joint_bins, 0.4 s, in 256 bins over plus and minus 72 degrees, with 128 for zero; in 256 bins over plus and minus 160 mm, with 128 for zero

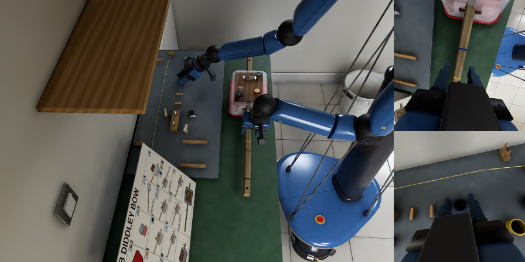R joints 20 20 53 11 -26 -14, 666 -412 34, 72 -18 -67, -24 -97 0, 42. L joints -26 4 97 13 -88 -79, 441 -18 91, 9 -29 -95, -95 25 -17, 44. Torso joints 816. Base. Camera 687 723 1142, -4 -60 -80, -98 16 -8

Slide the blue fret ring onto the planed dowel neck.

128 129 125 129 130 127 66 128 128 128 128 128 128 120 128 128 128 128
